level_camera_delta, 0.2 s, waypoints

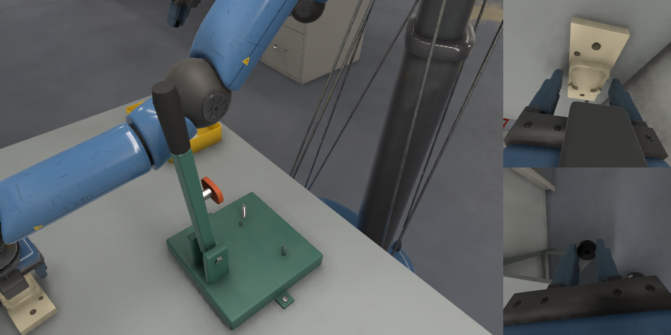R -230 457 1200, -42 90 13, 63 19 75, 27. L -381 563 348, -27 93 25, -69 0 -73, 72. Base. Camera 590, 0 66 75, 100 -1 0

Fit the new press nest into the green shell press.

R500500500500500500497 L500507500500500501500 B500500500
